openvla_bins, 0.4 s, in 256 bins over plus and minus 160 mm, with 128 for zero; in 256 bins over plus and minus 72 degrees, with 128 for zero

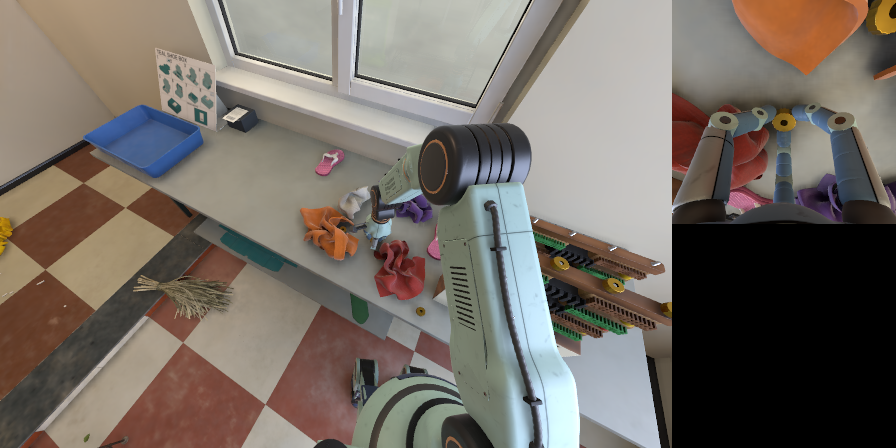R 141 60 865, 0 55 84, 24 -81 53, 22, tips 0 -19 146, 17 10 146, -17 10 146. Base. Camera 774, 0 -55 -84

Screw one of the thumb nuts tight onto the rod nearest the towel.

128 128 128 128 128 128 14 128 126 129 131 130 129 126 129 129 128 128 128
